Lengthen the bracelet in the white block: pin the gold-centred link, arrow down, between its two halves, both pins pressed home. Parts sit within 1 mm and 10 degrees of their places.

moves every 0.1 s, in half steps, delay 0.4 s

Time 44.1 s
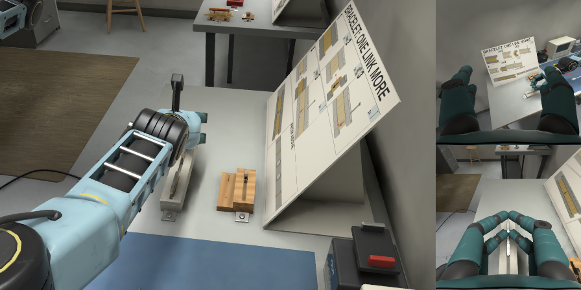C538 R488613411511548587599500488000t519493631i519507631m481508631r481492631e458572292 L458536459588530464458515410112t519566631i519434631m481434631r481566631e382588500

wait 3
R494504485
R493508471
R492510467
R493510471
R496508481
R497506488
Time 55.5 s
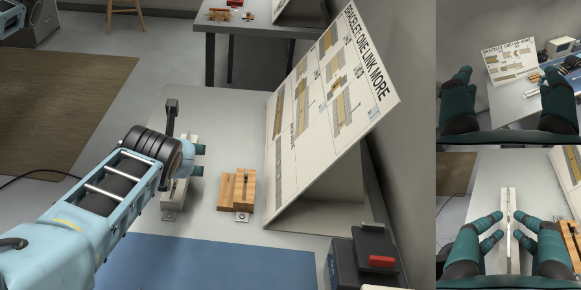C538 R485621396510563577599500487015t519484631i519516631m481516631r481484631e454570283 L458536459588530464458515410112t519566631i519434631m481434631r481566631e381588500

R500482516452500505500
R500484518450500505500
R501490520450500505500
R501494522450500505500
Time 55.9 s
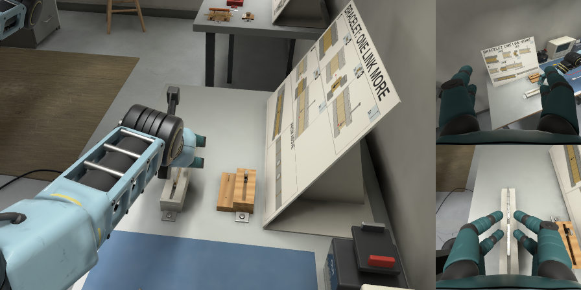C538 R486617396509570571599500488015t519484631i519516631m481516631r481484631e455566287 L458536458588530464458515410112t519566631i519434631m481434631r481566631e381588500

R501498524450500505500
R500500527450500505500
R500502527450500505500
R500504527450500505500
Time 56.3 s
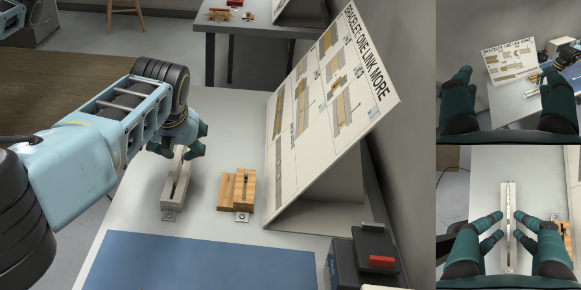C538 R486615399506586550599500488015t519484631i519516631m481516631r481484631e457558299 L458536459588530464458515410112t519566631i519434631m481434631r481566631e381588500

R500506525450500505500
R500506525452500505500
R498504517466500502500
R496500509480500501500
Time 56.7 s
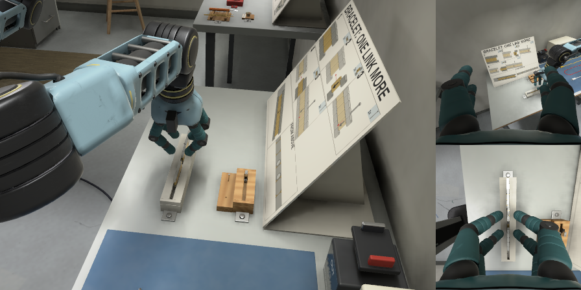C538 R487616402503597525599500488015t519484631i519516631m481516631r481484631e458554317 L458536459588530464458515410112t519566631i519434631m481434631r481566631e381588500

hold
hold
hold
hold
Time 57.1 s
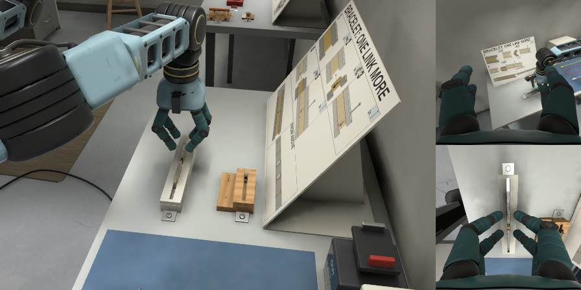C538 R487617406499600500599501488015t519484631i519516631m481516631r481484631e455556336 L458536459588530464458515410112t519566631i519434631m481434631r481566631e381587500

Rt500499500
Rt500492502i500507502m500507502r500493502
Rt500476504i500523504m500523504r500477504
Rt500463503i500539503m500540503r500460503
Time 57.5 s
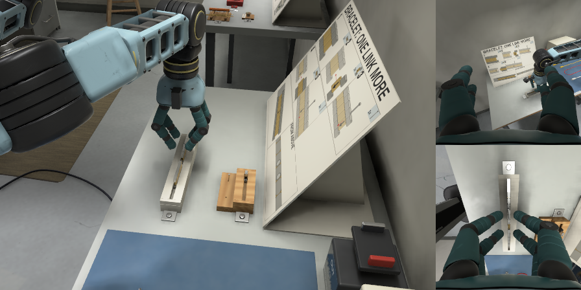C538 R487617406499600496599500488015t519484631i519516631m481516631r481484631e454556339 L458536458588530464458515410112t519566631i519434631m481434631r481566631e381587500

Rt500461499i500543499m500543499r500457499
Rt500471496i500533496m500532496r500468496
Rt500484496m500518496
Ri500508497
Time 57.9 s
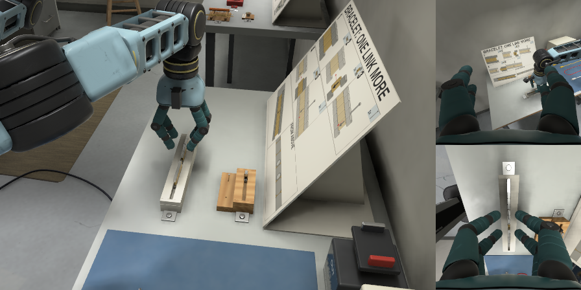C538 R487617406500600496599500488030t519476633i519522633m481522633r481478633e454556339 L458536459588530464458515410112t519566631i519434631m481434631r481566631e381588500

hold
Rt500505500i500495500m500495500r500505500
Rt500512500i500488500m500488500r500512500
Rr500512500
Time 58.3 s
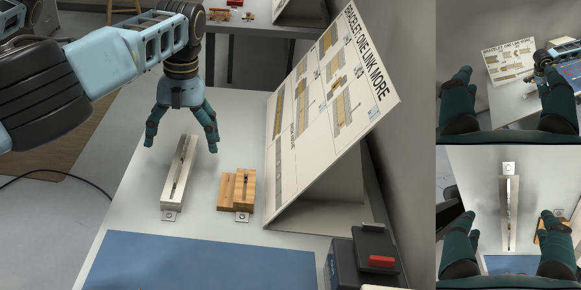C538 R487617406500600496599500488110t519436632i519563632m481563632r481437632e454556339 L458536459588530464458515410112t519566631i519434631m481434631r481566631e381588500

Rt500510499i500490499m500490499r500511499
Rt500511499i500490499m500490499r500511499
Rt500511497i500489499m500489499r500511496
Rt500512489i500488492m500488492r500512489
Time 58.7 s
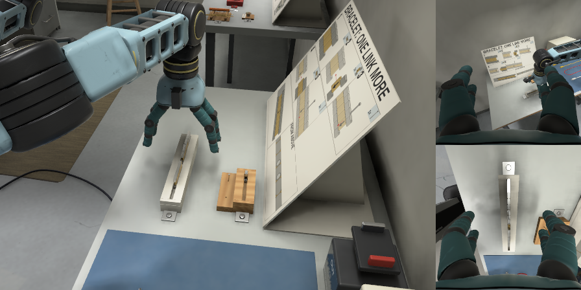C538 R487617406500600496599500488105t519440632i519561632m481561632r481439632e454556339 L458536459588530464458515410112t519566631i519434631m481434631r481566631e381588500

Rt500517482i500487487m500487487r500517483
Rt500515484i500484483m500484483r500515484
Rt500511488i500487485m500487485r500512487
Rt500509494i500490489m500490489r500509492
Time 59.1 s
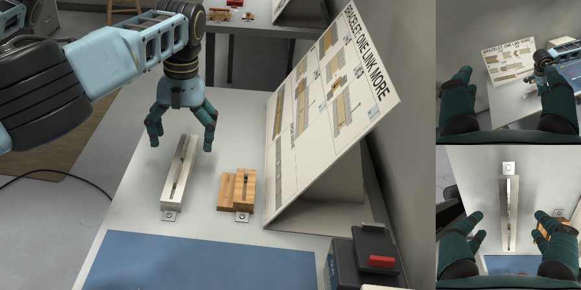C538 R487617406500600496599500488078t519454630i519548631m481548631r481453630e454556339 L458536459588530464458515410112t519566631i519434631m481434631r481566631e381588500

Rt500509496i500491493m500491493r500509495
Rt500510498i500492496m500492496r500510497
Rt500506499i500490498m500490498r500510499
Rt500505500i500494499m500494499r500505500
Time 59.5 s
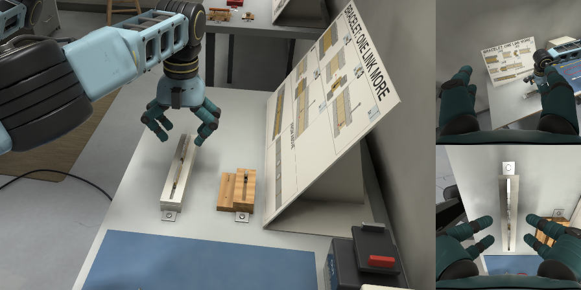C538 R487617406500600496599500488043t519472613i519531616m481531616r481471614e454556339 L458536459588530464458515410112t519566631i519434631m481434631r481566631e381588500

Rt500504500i500495500m500495500r500505500
Rt500503500i500495500m500495500
Rt500502499i500495498m500495498r500505498
Rt500501500i500497500m500497500r500501500
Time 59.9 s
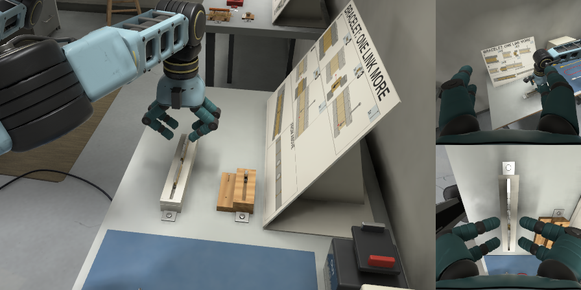C538 R487617406500600496599500488023t519482609i519521609m481521609r481481609e454556339 L458536459588530464458515410112t519566631i519434631m481434631r481566631e381588500

hold
Rt500500501
hold
hold
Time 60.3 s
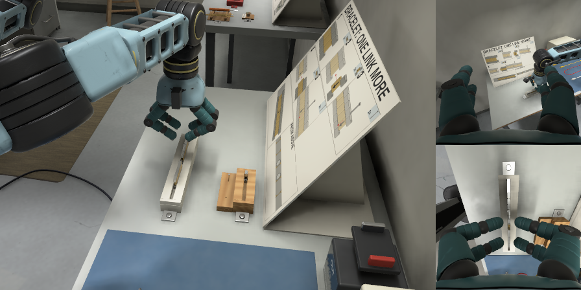C538 R487617406500600496599500488013t519486609i519515609m481515609r481486609e454556339 L458536459588530464458515410112t519566631i519434631m481434631r481566631e381588500

R498516498
R499530496
R499538496e503510503
R499534496
R498522498
hold
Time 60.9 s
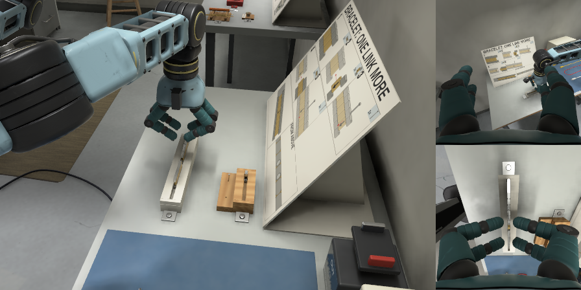C538 R487618406500600496599500488011t519486609i519514609m481514609r481486609e454556339 L458536459588530464458515410112t519566631i519434631m481434631r481566631e381588500

hold
hold
hold
R497504497
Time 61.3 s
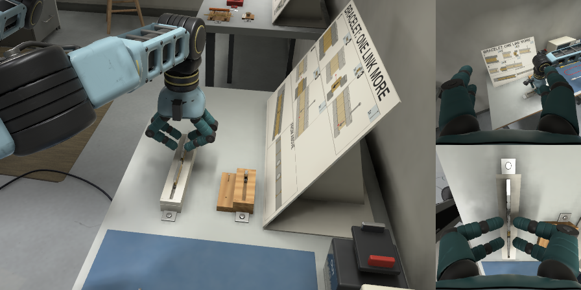C538 R487623406500600496599500488011t519486609i519514609m481514609r481486609e455558339 L458536459588530464458515410112t519566631i519434631m481434631r481566631e381588500

R497506497
R499510496
R499512496
R497512497
R497512497
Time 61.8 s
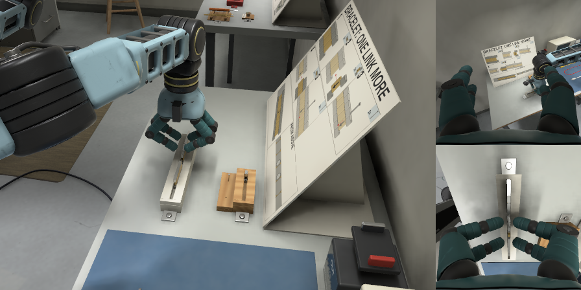C538 R487624406500600496599500488011t519486609i519514609m481514609r481486609e455558339 L458536459588530464458515410112t519566631i519434631m481434631r481566631e381588500

hold
hold
hold
hold
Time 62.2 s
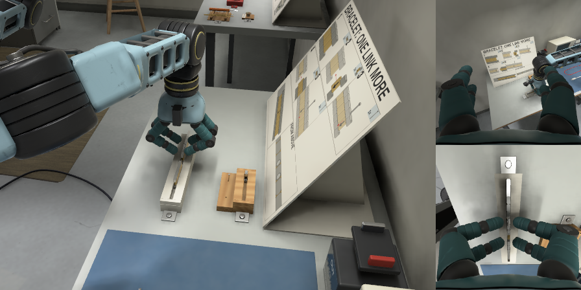C538 R487625406500600496599500488011t519486609i519514609m481514609r481486609e455559339 L458536459588530464458515410112t519566631i519434631m481434631r481566631e381588500

Rt500505500i500495500m500495500r500505500
hold
Rt500505500i500495500m500495500r500505500
Rt500505500i500495500m500495500r500505500
Rt500505500i500495500m500495500r500505500
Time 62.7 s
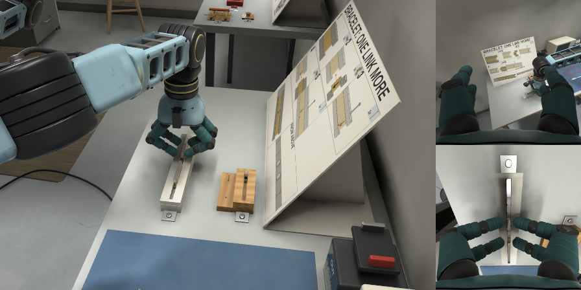C538 R487626406500600496599500488011t519486609i519514609m481514609r481486609e455559339 L458536459588530464458515410112t519566631i519434631m481434631r481566631e381588500

Rt500502500i500497500m500497500r500503500
Rt500502498i500497498m500497498r500503498
Rt500502498i500496497m500496497r500504497
Ri500497497
